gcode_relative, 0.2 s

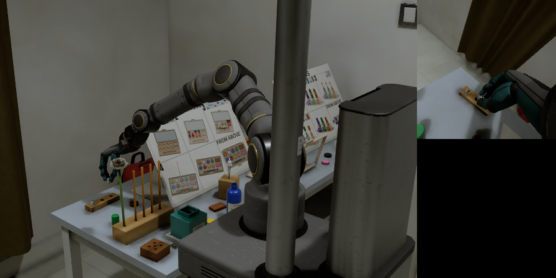R 643 -12 100, -2 24 -97, 100 10 0, 5, tips 13 29 104, 18 47 105, 3 48 105. Base. Camera -504 876 739, 61 -71 -34, -76 -65 0

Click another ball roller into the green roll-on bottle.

G91 G1 X-19.8 Y-10.3 Z47.0 A7.4 B0.6 C-7.2 S0.0
M100 (thumb) 0.4 1.1 0.0
M100 (index) -0.7 -1.3 -0.3
